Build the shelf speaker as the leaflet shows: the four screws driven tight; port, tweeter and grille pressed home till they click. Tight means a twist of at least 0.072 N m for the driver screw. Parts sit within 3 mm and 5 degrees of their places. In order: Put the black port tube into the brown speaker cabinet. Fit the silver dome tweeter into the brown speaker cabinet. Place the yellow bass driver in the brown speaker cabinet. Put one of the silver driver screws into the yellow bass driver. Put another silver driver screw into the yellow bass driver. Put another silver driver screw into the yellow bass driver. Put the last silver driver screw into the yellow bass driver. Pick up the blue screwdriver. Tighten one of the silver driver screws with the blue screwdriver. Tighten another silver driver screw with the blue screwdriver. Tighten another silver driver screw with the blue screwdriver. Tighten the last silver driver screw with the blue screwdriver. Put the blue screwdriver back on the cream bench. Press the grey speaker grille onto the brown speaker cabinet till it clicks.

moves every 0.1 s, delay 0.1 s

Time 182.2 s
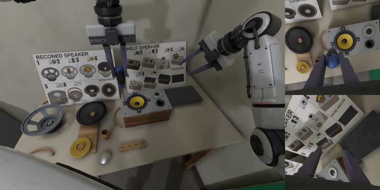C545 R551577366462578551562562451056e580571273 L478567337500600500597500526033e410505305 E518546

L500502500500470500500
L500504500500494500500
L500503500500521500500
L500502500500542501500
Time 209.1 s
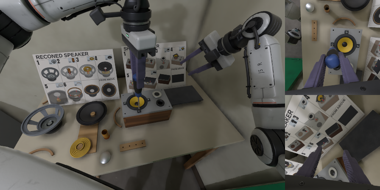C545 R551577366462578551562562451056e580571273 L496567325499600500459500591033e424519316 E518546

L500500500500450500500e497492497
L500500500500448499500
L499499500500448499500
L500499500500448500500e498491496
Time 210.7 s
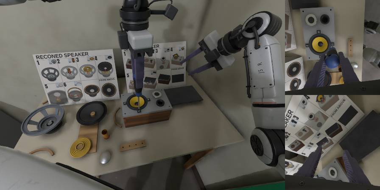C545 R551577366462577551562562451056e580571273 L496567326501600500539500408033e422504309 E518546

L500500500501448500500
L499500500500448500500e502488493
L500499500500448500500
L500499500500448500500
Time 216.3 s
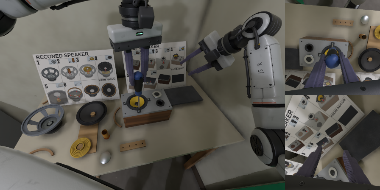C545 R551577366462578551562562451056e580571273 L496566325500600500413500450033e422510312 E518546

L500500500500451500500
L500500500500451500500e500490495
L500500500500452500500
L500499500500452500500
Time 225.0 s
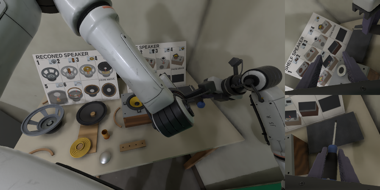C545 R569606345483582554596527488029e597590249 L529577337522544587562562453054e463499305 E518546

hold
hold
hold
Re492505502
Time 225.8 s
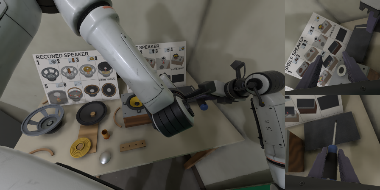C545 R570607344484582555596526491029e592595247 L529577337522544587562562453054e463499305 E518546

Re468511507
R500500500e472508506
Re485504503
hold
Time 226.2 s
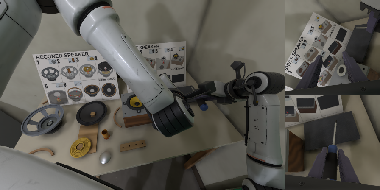C545 R570607344484582555596526491029e579600250 L529577337522544587562562453054e463499305 E518546

hold
hold
R508504495502498496500e512502491 L501501508495496496540
R516508490503495492500e525503480 L503502516490492492500
R522512487504493490500e535502472 L505502519488491491500
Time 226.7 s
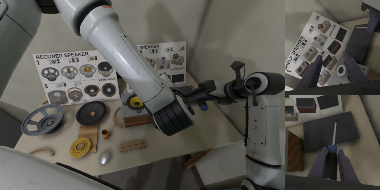C545 R572607344486582556597523492029e580600248 L529578338521546586565559452054e462500306 E518546

R526514484504491488500e533502467 L505502519488492491500
R527515483505490487500e525504465 L504502519487492491500
R527514483505491487500 L504504519487491491500
R527515484505491487500 L504506519488491491500
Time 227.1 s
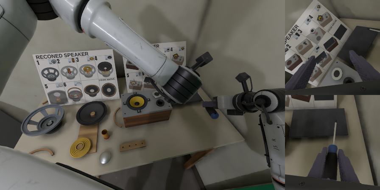C545 R583613337493580560600505505029e593601235 L531579347517559579578540453094e455503310 E518546

R527516484504492488500 L504508518488491491500
R526518485504493490500 L505509517488491491500
R525520486503495492500 L505511517488492491500
R519523491 L505513516488492491500
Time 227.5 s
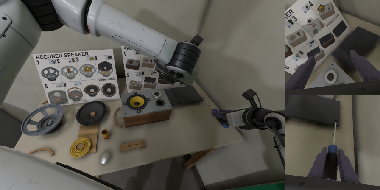C545 R594621330499576565597486517029e600602219 L533582355515571569589520459094e452509313 E518546

R512524497 L504514515488491491500
R507520501500500500500e495504495 L504515514488491491500
R504515502 L504515513488491491500
R501510502 L504515512488491491500
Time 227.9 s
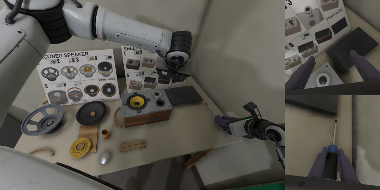C545 R601630328500575566597483519029e601603212 L535588362517581556595501470094e451516316 E518546

R500507500 L504516513488491491500
L505516513488491491500
L505516512488491490500
L505516511488492490500
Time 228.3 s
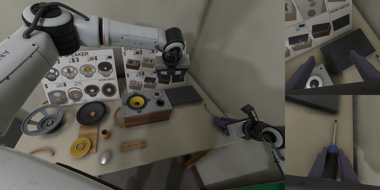C545 R601633329500575566597483519029e600604212 L537595368522588543597483485094e451524318 E518546

L504517512488492491500
L505517511488491491500
L506517509488491491500
L505518508488491491500
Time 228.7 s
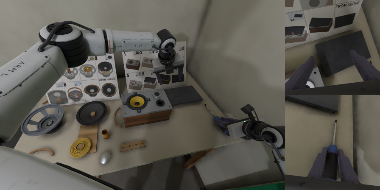C545 R601633329500575566597483519029e600603212 L539603373530591529595468503094e452533319 E518546

L504520507489492492500
L503524505494495495500
L502526503
L501522502
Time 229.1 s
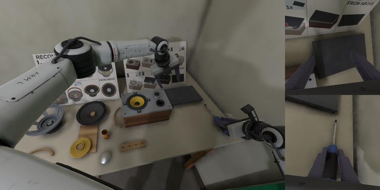C545 R601633329500575566597483519029e600603212 L541612375537591519589460519094e455542319 E518546

L500516501
L500508500
L500503500
hold
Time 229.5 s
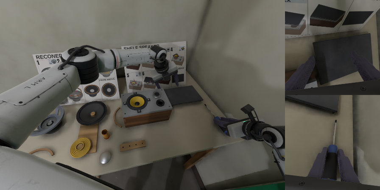C545 R601633329500575566597483519029e600603212 L541619376537591519589459519094e456546319 E518546

hold
R500502500499500500521
hold
hold
R500502500500500500500
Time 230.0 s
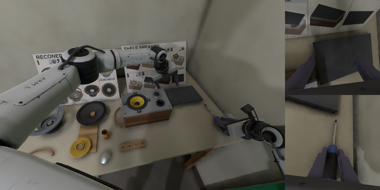C545 R601633329500575566597483519029e600603212 L541619376537591520589459519094e456546319 E518546

hold
hold
R500498500
R499491498
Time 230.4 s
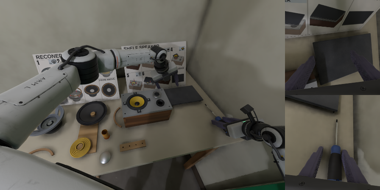C545 R601634329500575566597483519050e600604212 L541619376537591520589459519094e456546319 E518546

R498483496
R496476495
R496474495
R498483497
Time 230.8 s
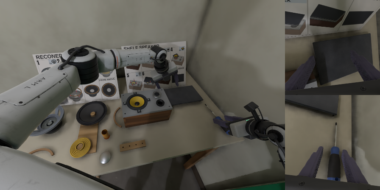C545 R600627327500575566597483519050e601602212 L541619376537591520589459519094e456546319 E518546

hold
hold
hold
R489499503499500502540 L501509500
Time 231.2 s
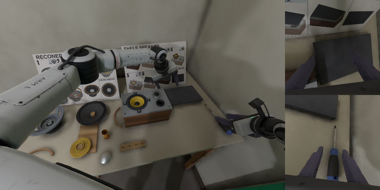C545 R600623326501575566597483519050e603601213 L541619376537591520589459519094e456546319 E518546

R479498509499500504540 L501517501
R476498522498500505540e488504528 L501519501
R478499533498500506540e486501539 L502516501
R482499539498500507532e487496542 L504510500
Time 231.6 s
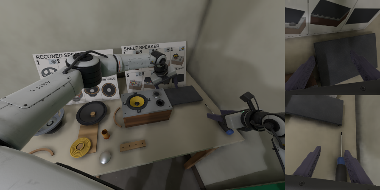C545 R591622333496577564597489520073e600602220 L541626376537591519589459519094e458549318 E518546

R486499540498499507500e488492542 L505505500
R489498541498499507500 L506501501
R491497543498500507500 L507500502
R494496543498500507500 L507500502
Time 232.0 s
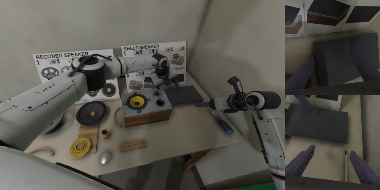C545 R585621351487578561598501521094e594599238 L544628377537591519589459519094e461551317 E518546

R498495543499500506500 L506500501
R500495543499500506500 L507500501
R502496542499500506500 L506500501
R503499538499500505500 L503499500
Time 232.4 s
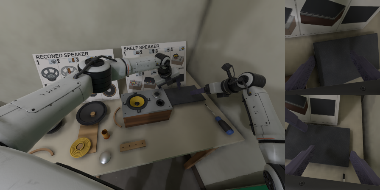C545 R583620370478578558597511521094e590588256 L547628377537591519589459519094e465552316 E518546

R502503531500501503500 L498496500
R501509518500501501500 L498486500
R502513507 L499477501
R503509501 L499472501503499504500
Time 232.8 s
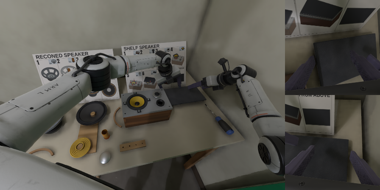C545 R584622381475578557597516521094e585574269 L547623377537591520589459519094e465550316 E518546

L499472500506498508500
L500480498509497510500
L501491495511496512500
R500501500 L502503493511496514500
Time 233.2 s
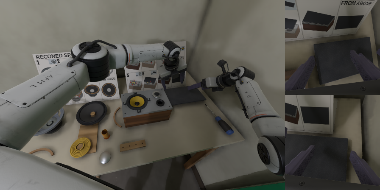C545 R584623381476578558597515520094e585574269 L546614377525592531593468518094e466541317 E518546

L503511492511496515500
L502514493512496514500
L502513494511497512500
L501507496507498507500
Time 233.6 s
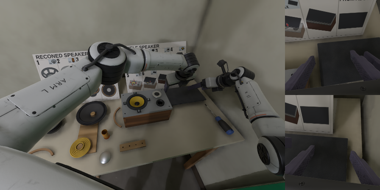C545 R584623381476578558597515520094e585574269 L547618374504588547597485520094e477540312 E518546

hold
hold
hold
R501506500 L502514500
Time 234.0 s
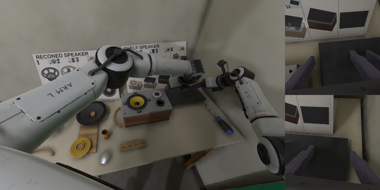C545 R584623381476578558597515520094e585574269 L547619373499586551597488521094e482541309 E518546

R501511499 L503527500500501500500
R500515500501501500500 L502527499
R500514500 L501518500
R498510499500500500500 L502510500
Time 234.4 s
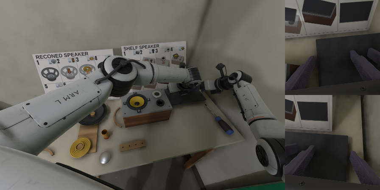C545 R584629381476578558597515520094e584576268 L548628373500586551597489520094e484547307 E518546

R496504500 L503504501
R494501499 L505501501
R494500499 L506500501
hold
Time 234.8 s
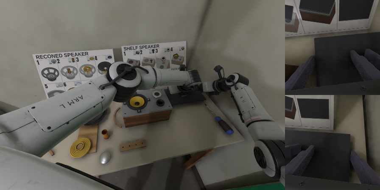C545 R583630381477578558597515519095e584577268 L549630373499586551597489520095e486550305 E518546

R495500499
L504500499500501499500
hold
R495499500 L505498499
R495492500e496500501 L505491500
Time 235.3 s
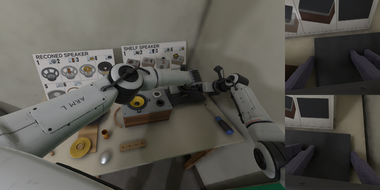C545 R583630380477578558597514519096e584578267 L549630374499586551597490520095e487550304 E518546

R494482500 L504481500
R492470499 L502470499
R492462498 L502462498
R491458498e503495501 L501457497e490468507
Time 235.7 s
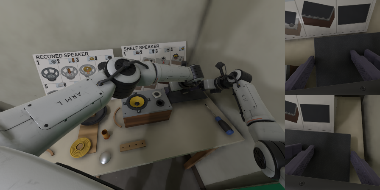C545 R583623380477578558597514519096e584578267 L549624373499586551597490520096e485545306 E518546

R489457497e502492504 L499456496
R484458495 L494457494
R478461492 L488460491
R468471487 L478471486
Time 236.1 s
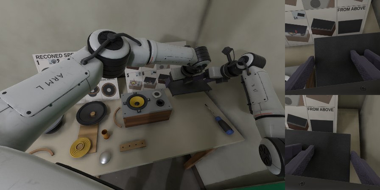C545 R580605379477578559597514519096e586575268 L546605372499586551597490520096e479531310 E518546

R461482483 L471482482
R456492481 L466491480
R455498480 L465497480
R455501479e484520493 L464500479
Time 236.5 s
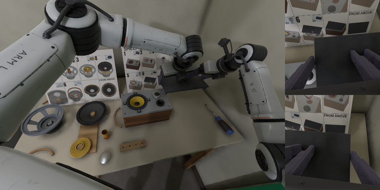C545 R567597372478578559597514518096e584579266 L533597365499586551597489520096e463520315 E518546

R455500479e489515493 L464500479
R454500479e496510494 L464499480
R455501479e495509495 L464499480
R455501479e497506497 L464500479
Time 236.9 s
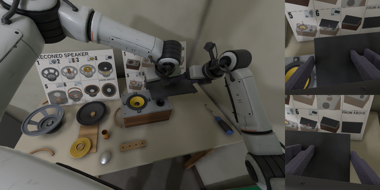C545 R550597363478578559597514518096e581586263 L516597356499586551597489520096e446514316 E518546

R455501479e497503498 L465500480
R455501479e499500500 L465500480
R456501479e495501501 L465500481
R460502481e492503502 L469501483
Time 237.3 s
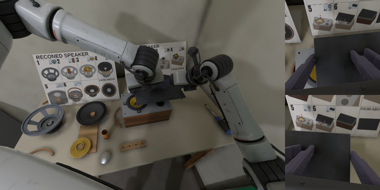C545 R533598355478578559597514518096e580588262 L499598347499586551597489520096e429512314 E518546

R465505484e497500502 L475504486
R477508490e501500500 L486507491
R486510494e500503497 L496509496
R492508497 L502506499
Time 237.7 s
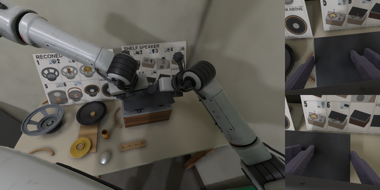C545 R521600349478578559597514518096e579588262 L487600341499586551597489520096e419512312 E518546

L503502500500501499500
R494500498500499501500
hold
hold
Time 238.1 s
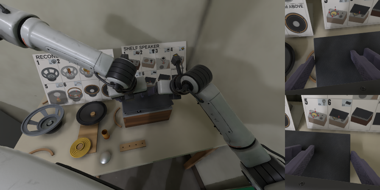C545 R520602348478578558597514518096e579589262 L486602341499586550597490520096e418513312 E518546

R495499500506499502500 L504498502506501500500
R494500501510499503500 L503499503511501501500
R495502499507499503500 L504501501508501501500
R495503499 L504502501
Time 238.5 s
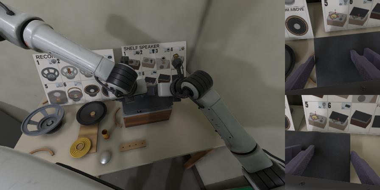C545 R520602348477573564597514519096e580591258 L486602341498582557598490519096e421513313 E518546

R494504499501498501500 L504503501501501499500
R494504499 L504504500
R494505498 L504505500
R494507498 L504506500
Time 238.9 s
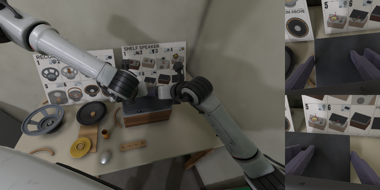C545 R520603349476571567597514519096e581593257 L486603342497580559598490519096e423514314 E518546

R494508498 L504508500
R494509499 L504509500
R494510499 L504510500
R494511499 L504511500
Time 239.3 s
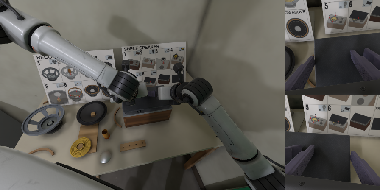C545 R520603349476570567597514520096e581593257 L486603342497580560598490519096e423515315 E518546

hold
hold
R494509499 L504508500
R494507499 L504506500
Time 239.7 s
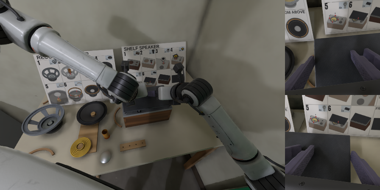C545 R520603349476569568597515520096e581594257 L486603342497579561598489519096e423515315 E518546

R494505499 L504504500
R494502498 L504502500
R495500498 L504499500e502495499
R494498498 L504497500
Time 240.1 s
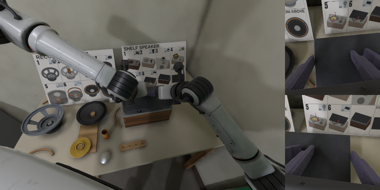C545 R520603349476571567597515520096e581593256 L486603341498580559598489519096e422515314 E518546

R494495499 L504495500
R494494499 L504493500
hold
R495498499
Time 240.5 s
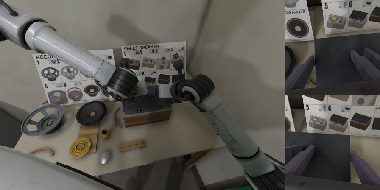C545 R520601349476571566597515520096e581592257 L486602341497581559598489519096e422513313 E518546

hold
hold
R494500499504499501500 L502500500504501501500
R493500499508499501500 L501500500508501501500
R493500498509499501500 L502501500509502501500
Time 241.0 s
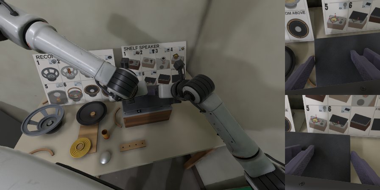C545 R520602349475570567597515520096e581593256 L486602341497579561598490519096e423513313 E518546

R493501498509499502500 L502501500508502501500
R493502498 L503502500505501500500
R494503499 L504503500502501500500
R494504499 L504503500
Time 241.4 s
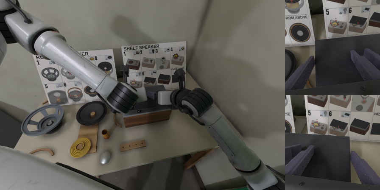C545 R519602348475561575597514521096e583597251 L485602341496572569598489518096e427515315 E518546

R494505498 L504505500e498508503
R494505498 L504506500500502499500e496512503
R494506498 L504507500e495511503
R494508499 L504508500
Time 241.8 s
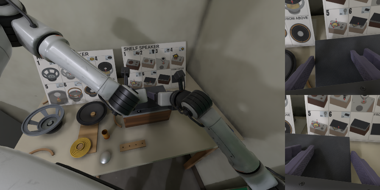C545 R519603349474560576597514521096e583598251 L485603342495571570598490518096e427517316 E518546

R494509499 L504509500
R494510499 L504511500
R494511499
L504512500
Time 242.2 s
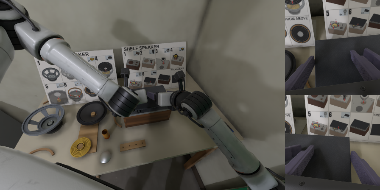C545 R519603349474560576597514521096e583598251 L485603342495570571598489517096e427519317 E518546

R494511499498498499500
hold
hold
R494509499 L503509500
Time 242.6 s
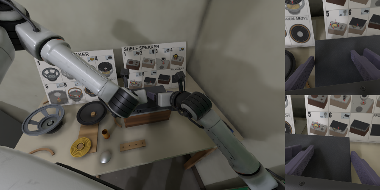C545 R519603349474559577597514521097e583598250 L485603342496570571598488517097e427519317 E518546

R494507499 L503507500
R495505499 L503505500
R495502499 L503502500
R494500499 L503500500
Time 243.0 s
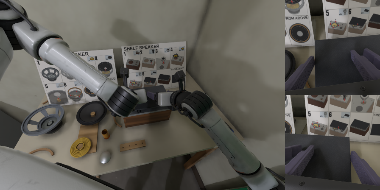C545 R519603349474560576597514521096e583598250 L485603342496571570598488517096e426519316 E518546

R494498499 L503498500
R494495498 L503495500
R495494498 L504494500
R495496499
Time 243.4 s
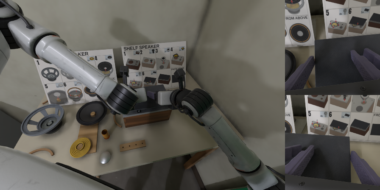C545 R519601348475561575597514521096e583597251 L485602341496572569598489517097e425518316 E518546

L504498501
hold
hold
R495500497498499500500 L504500500498501499500
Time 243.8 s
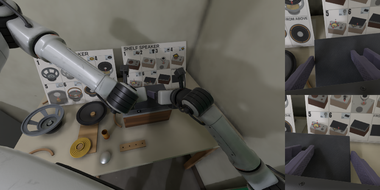C545 R519601349475561575597514521096e583597251 L485601341496572569598489517097e425517315 E518546

R495501497496499499500 L504501499497501498500
R495501497496499499500 L504501500496501498500
R495501497496499499500 L504501500496502499500
L504500500
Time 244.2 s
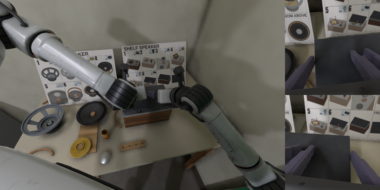C545 R519602348476565572597513520096e582595253 L485602341497576565598488517096e423518315 E518546

L504499500500501499500
hold
hold
R494501499499498501500 L504500501499501499500
R494502499 L504502501
